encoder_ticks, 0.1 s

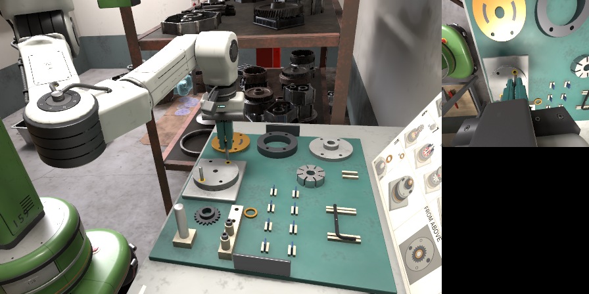R joints 58 79 -94 138 80 -96 -16, 715 12 106, 0 -1 -100, 100 9 0, 6. Torso joints 356. Base. Camera 878 -650 507, -22 83 -52, 97 21 -8
2711,2949,982,3613,2957,957,1865,6,356,0,0,2048

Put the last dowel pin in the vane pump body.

2706,2941,971,3612,2942,961,1869,0,356,0,0,2048
